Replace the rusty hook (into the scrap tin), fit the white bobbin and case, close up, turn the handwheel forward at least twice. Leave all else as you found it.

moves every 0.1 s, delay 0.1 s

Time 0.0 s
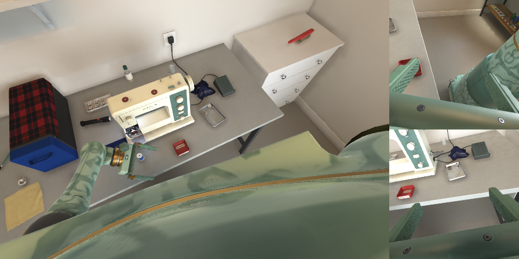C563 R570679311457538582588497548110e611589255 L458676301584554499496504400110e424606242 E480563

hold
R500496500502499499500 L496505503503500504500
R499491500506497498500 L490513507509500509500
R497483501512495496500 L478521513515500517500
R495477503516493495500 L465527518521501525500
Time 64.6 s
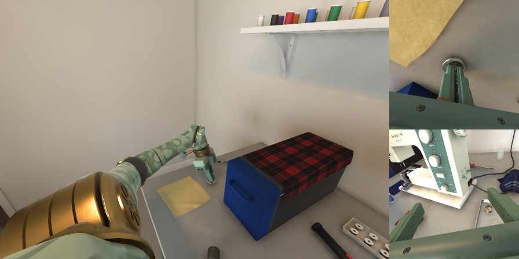C527 R594600151545526585588500453105e496578106 L519635393531594485544500590002e454585347 E563527

L500475500
L500476500
L500485499
hold
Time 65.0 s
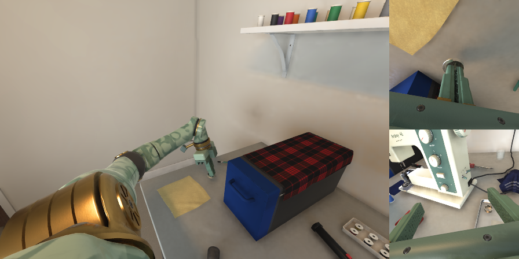C527 R594600151545526585588500453105e496578106 L519627393531594485544500590002e453581349 E563527

hold
L500499500
L500496500
L500482500501501500500
L500469500503504498500
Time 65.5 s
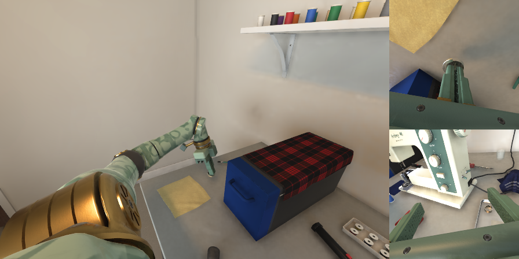C527 R594600151545526585588500453105e496578106 L519626393531594484544500590002e452580349 E563527

L501471500508513495500e491491501
L501485499513522492500e488500497
L502495498517527491500
L502497498519528491500
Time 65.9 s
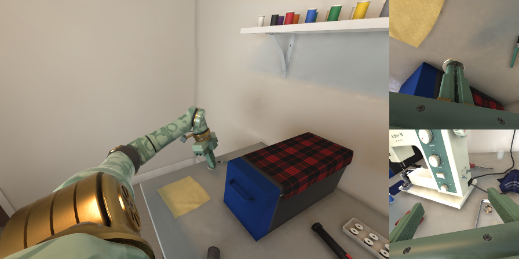C527 R594600151545526585588500453105e496578106 L519616393535593489558488580002e448577350 E563527

L502497498520527492500
L501498499520527493500
L501498499520526494500
L502497499521526495500
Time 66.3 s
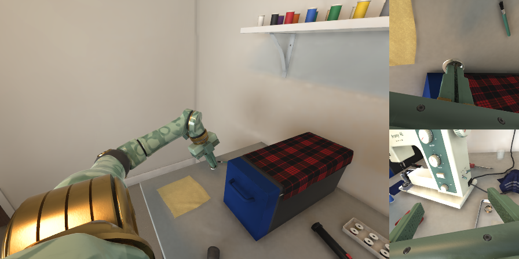C527 R593600151545526585588500453105e496578106 L520615392543590499580461545002e442579347 E563527

L502497498522526495500e489509490
L502497498523525496500
L501498499523524497500
L501497499523524498500
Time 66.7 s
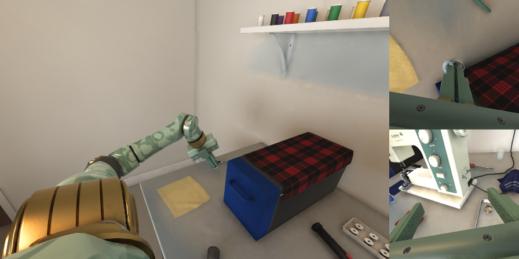C527 R593600151545526585588500453105e496578106 L521614391551585510586448499002e437582343 E563527

L501497498524524499500
L501497498525524500500
L501497499525523501500
L502497499525522501500
